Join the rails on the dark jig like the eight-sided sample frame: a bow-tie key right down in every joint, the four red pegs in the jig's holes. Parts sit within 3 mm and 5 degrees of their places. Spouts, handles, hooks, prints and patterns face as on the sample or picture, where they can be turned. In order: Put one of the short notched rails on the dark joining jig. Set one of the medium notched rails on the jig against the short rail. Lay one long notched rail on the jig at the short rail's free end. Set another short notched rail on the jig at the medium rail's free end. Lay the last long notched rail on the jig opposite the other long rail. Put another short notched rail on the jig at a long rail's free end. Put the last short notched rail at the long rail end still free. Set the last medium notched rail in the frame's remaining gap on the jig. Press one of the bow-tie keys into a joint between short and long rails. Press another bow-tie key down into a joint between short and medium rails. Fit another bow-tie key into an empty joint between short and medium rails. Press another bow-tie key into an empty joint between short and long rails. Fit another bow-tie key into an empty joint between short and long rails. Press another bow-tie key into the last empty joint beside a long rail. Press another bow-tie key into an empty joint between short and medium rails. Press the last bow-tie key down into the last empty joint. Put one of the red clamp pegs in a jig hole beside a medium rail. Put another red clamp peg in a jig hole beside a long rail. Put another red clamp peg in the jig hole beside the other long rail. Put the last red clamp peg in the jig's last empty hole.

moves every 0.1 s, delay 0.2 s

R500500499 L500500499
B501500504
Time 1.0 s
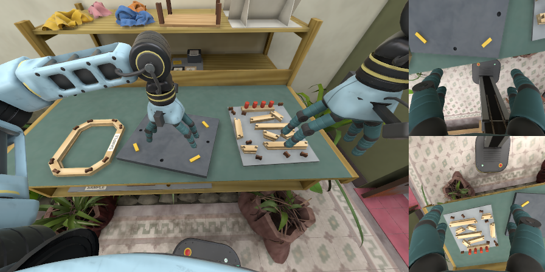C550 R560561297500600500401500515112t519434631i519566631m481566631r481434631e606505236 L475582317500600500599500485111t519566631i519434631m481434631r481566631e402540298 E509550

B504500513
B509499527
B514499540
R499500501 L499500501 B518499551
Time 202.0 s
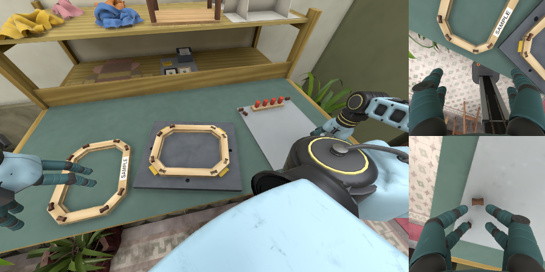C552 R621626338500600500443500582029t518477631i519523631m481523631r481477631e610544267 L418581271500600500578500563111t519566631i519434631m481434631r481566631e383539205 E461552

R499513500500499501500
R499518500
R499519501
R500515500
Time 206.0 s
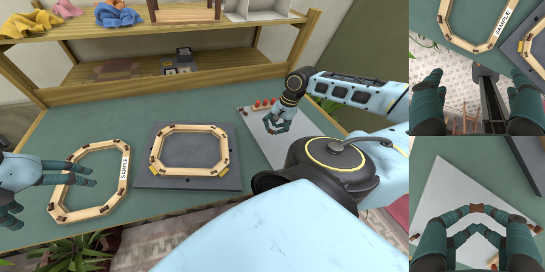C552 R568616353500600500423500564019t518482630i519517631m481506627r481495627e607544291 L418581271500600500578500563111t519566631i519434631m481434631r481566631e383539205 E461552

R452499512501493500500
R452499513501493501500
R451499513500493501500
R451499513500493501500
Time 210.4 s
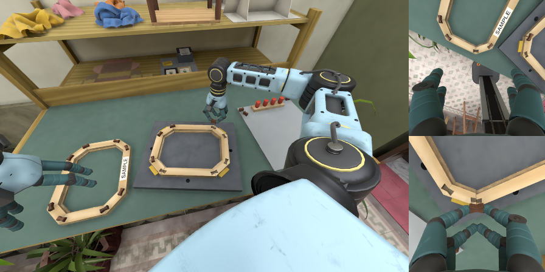C552 R511621369500600501409499542019t518482630i519517631m481506627r481495627e577558329 L418581271500600500578500563111t519566631i519434631m481434631r481566631e383539204 E461552

hold
hold
R500499498
hold
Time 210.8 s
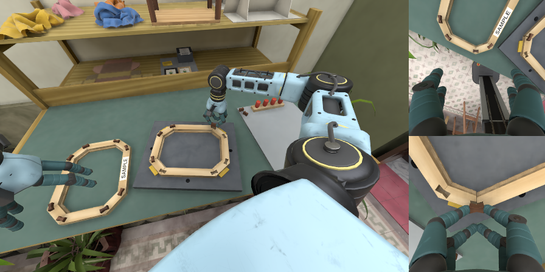C552 R511624369499600501409499542019t518482630i519517631m481506627r481495627e577559329 L418581271500600500578500563111t519566631i519434631m481434631r481566631e383539204 E461552

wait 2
R498500500497500494500
R497501502494500487500e471502515
R495502503491500482500
R495501503491500481500
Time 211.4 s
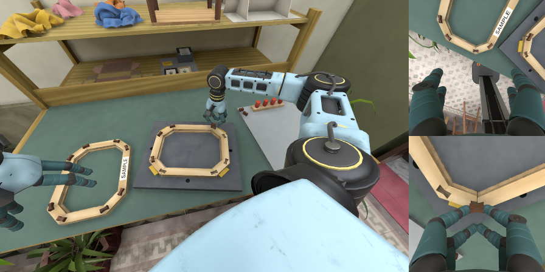C552 R511625369505600498409506542019t518482630i519517631m481506627r481495627e573560331 L418581271500600500578500563111t519566631i519434631m481434631r481566631e383539204 E461552

R496502501494500486500
R498502499
R500503499
R501503499
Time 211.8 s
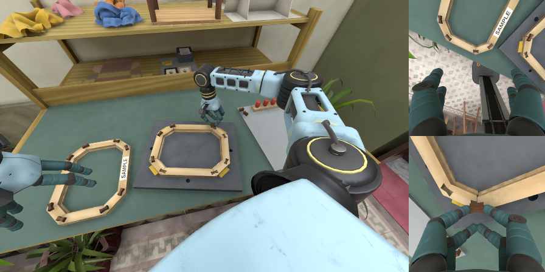C552 R510625370523597489412525541019t518482630i519517631m481506627r481495627e562560335 L418581271500600500578500563111t519566631i519434631m481434631r481566631e384539204 E461552

R501503498
R500502497
R500500496
R500500496 L500500499
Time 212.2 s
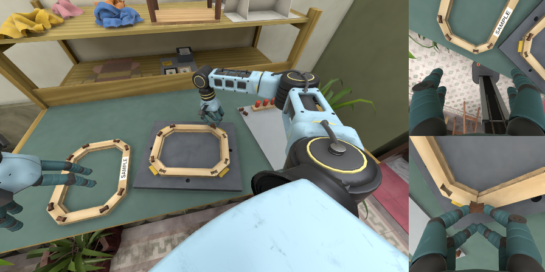C552 R510626370523597490412525541019t518482630i519517631m481506627r481495627e562561335 L418581271500600500578500563111t519566631i519434631m481434631r481566631e383539204 E461552

hold
R500499498
R500495499
R500490499501499501500
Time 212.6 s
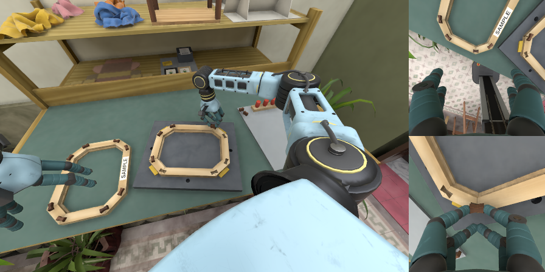C552 R510626369523597490412525541019t518482630i519517631m481506627r481495627e562561335 L418581271500600500578500563111t519566631i519434631m481434631r481566631e383539204 E461552

R502482498503500507500
R504476498506500513500
R505471497508500518500
R505470497508500518500
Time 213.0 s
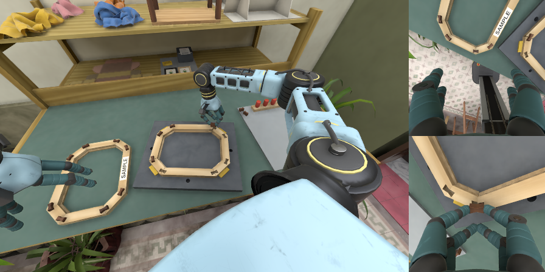C552 R510622369516598493411518541019t518482630i519517631m481506627r481495627e567559334 L418581271500600500578500563111t519566631i519434631m481434631r481566631e384539204 E461552

R503472497505500513500
R501478498
R500489499
R500503499
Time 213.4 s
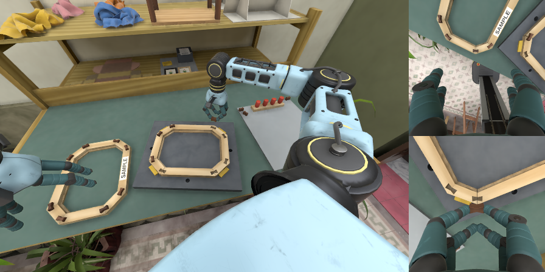C552 R511612369500600500409500542019t518482630i519517631m481506627r481495627e576556330 L418581271500600500578500563111t519566631i519434631m481434631r481566631e383539205 E461552

R500522499500500500500i499476489
R500536499
R500534498
R501523499
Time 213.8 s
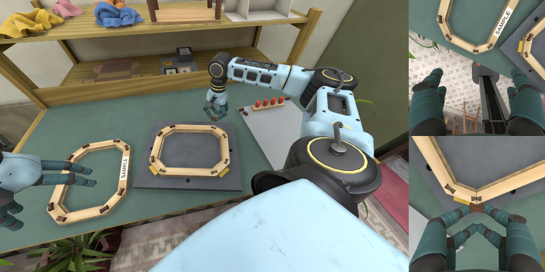C552 R511618369499600500409500542019t518482630i519517631m481506627r481495627e577557329 L418581271500600500578500563111t519566631i519434631m481434631r481566631e383539204 E461552

R501510499
R500503499
R500500498
hold
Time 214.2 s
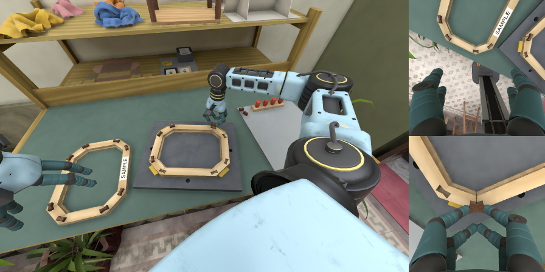C552 R511624369499600500409499542019t518482630i519517631m481506627r481495627e576558329 L418581271500600500578500563111t519566631i519434631m481434631r481566631e383539204 E461552

hold
hold
R500503499
R500505499500501500500
R501507499
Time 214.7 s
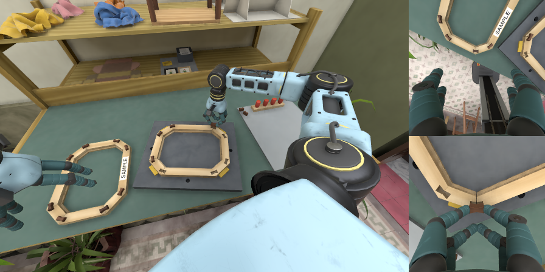C552 R511624369499600500409499542019t518482630i519517631m481506627r481495627e576558329 L418581271500600500578500563111t519566631i519434631m481434631r481566631e383539204 E461552

R501506499
R500506499
R500506499
R500506498
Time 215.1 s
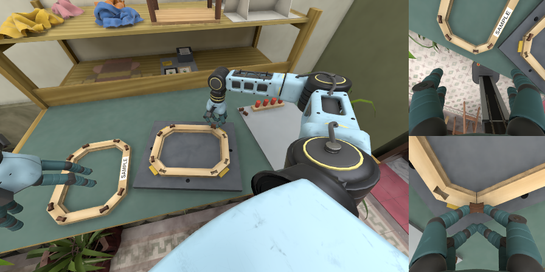C552 R511627369499600500409500542019t518482630i519517631m481506627r481495627e576559329 L418581271500600500578500563111t519566631i519434631m481434631r481566631e383539204 E461552

R500506498
hold
hold
hold
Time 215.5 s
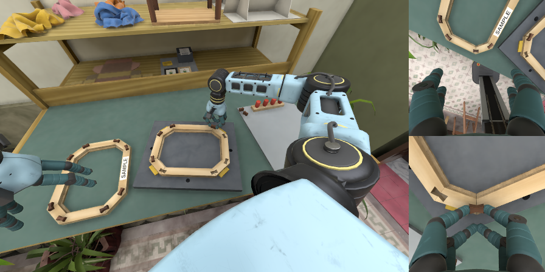C552 R511628369499600500409499542019t518482630i519517631m481506627r481495627e576560330 L418581271500600500578500563111t519566631i519434631m481434631r481566631e383539205 E461552

R500501499t500510497i499482493m500492496r500508496
R500500499t500503499i500494498m500497499r500503499
R501498499t500499500i500501500m500501500r500499500
R501496499t500497500i500503500m500503500r500497500
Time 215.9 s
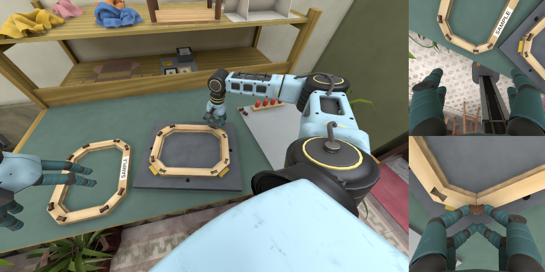C552 R511628369499600500409499542020t518482630i519518631m481506627r481494627e576560330 L418581271500600500578500563111t519566631i519434631m481434631r481566631e383539205 E461552

R501489499m500503500r500497500
R500484499t500498500
R500485498t500501500m500504501r500496501
Rt500501500m500508502r500491502
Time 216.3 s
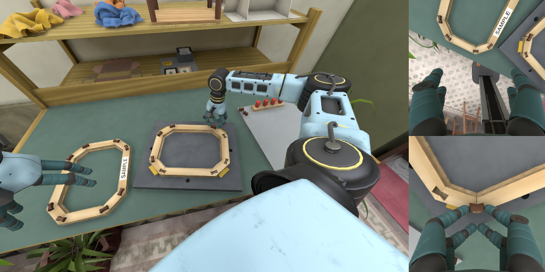C552 R511625369499600500409499542025t518479630i519521631m481509628r481491628e576559329 L418581271500600500578500563111t519566631i519434631m481434631r481566631e383539204 E461552

Rt500500501i500501500m500509502r500490502
Rm500508502r500491502
Rm500506502
Rt501499500
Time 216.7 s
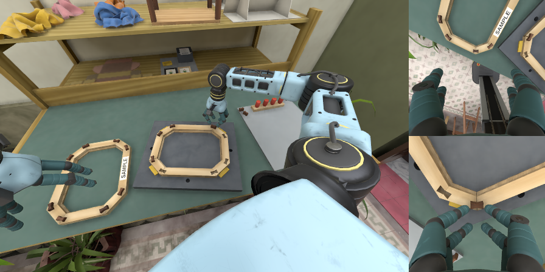C552 R511623369499600500409499542026t518479631i519521631m481518630r481482630e577558329 L418581271500600500578500563111t519566631i519434631m481434631r481566631e383539204 E461552

R500499499t501505500i500496500m500497501r500503501
R501498500r500503501
Ri500496500m500495500r500504500
Rt500505500i500496500m500495500r500505500
Rt500505500i500496500m500495500r500505500
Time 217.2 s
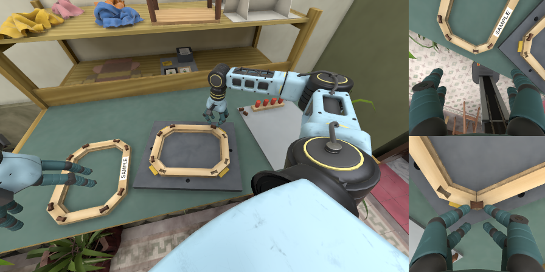C552 R511623369499600500409499542019t519483631i519519631m481517631r481482631e577558329 L418581271500600500578500563111t519566631i519434631m481434631r481566631e383539204 E461552

R500500499501499499500t500505500i500496500m500495500r500504500
Rt500504500i500496500m500496500r500505500
Ri500496500
R500499499500499500500i500499499m500498499r500501499
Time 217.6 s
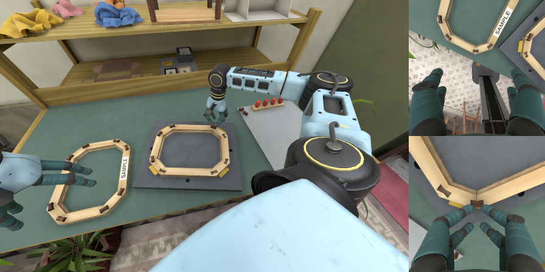C552 R511623369500600500409500542009t519489631i519514631m481512631r481487631e576558329 L418581271500600500578500563111t519566631i519434631m481434631r481566631e383539204 E461552

Rt500505498i500493497m500492497r500506497
Rt499500500i500498500m500499500r500501500
Ri500499501m500501501r500500501
R500501498t500498501
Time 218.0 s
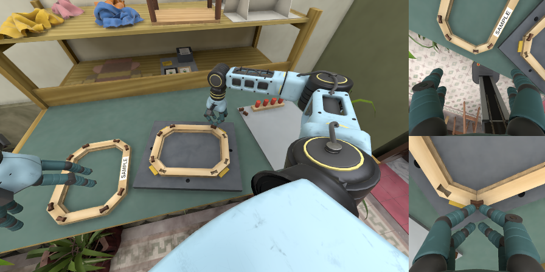C552 R511623369500600500409500541001t519493630i519509629m481507630r481492629e576558329 L418581271500600500578500563111t519566631i519434631m481434631r481566631e383539204 E461552

R500503498
R500506499
R500506499
R500506499
